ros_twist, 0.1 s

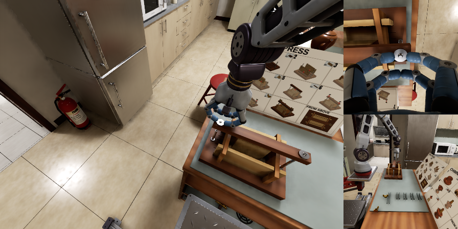R 633 212 148, 0 0 -100, 1 100 0, 19, tips 19 -17 131, 18 18 132, -18 7 131, -18 -8 131. Base. Camera 294 226 534, 55 29 -78, 47 -88 0

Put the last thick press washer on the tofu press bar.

twist: {linear: {x: 0.000, y: 0.000, z: 0.000}, angular: {x: 0.00, y: 0.00, z: 0.00}}
gripper: {position: 0.025}
thumb: {thumb_x: 0.000, thumb_y: -0.015, thumb_z: -0.005}
index: {index_x: 0.000, index_y: 0.019, index_z: -0.005}
middle: {middle_x: 0.000, middle_y: 0.054, middle_z: 0.001}
ring: {ring_x: 0.000, ring_y: -0.057, ring_z: 0.002}
cmd_vel: {linear: {x: 0.000, y: 0.000}, angular: {z: 0.00}}
